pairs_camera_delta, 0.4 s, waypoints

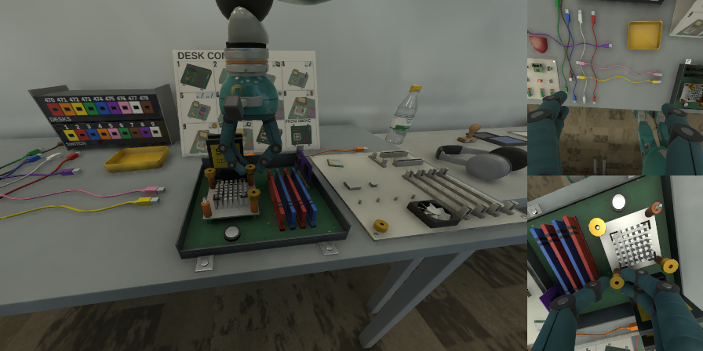R -23 -21 329, 0 83 55, -99 -7 11, 14, tips 0 -15 146, 12 16 147, -12 15 147. L -425 -206 175, -1 84 55, 99 -7 12, 126, tips 0 75 145, 12 -74 147, -12 -74 147. Base. Head -8 33. Camera 236, 0 -84 -54

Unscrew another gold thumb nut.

R: position x=+0 y=+1 z=+0 rotation rx=+0.0 ry=+0.9 rz=+0.6 grip=-14 thumb thumb_x=+0 thumb_y=+15 thumb_z=-6 index index_x=+0 index_y=-12 index_z=-4 middle middle_x=+0 middle_y=-12 middle_z=-4 | L: position x=+0 y=+0 z=+0 | base forward=+0 left=+0 turn_left=+0.0
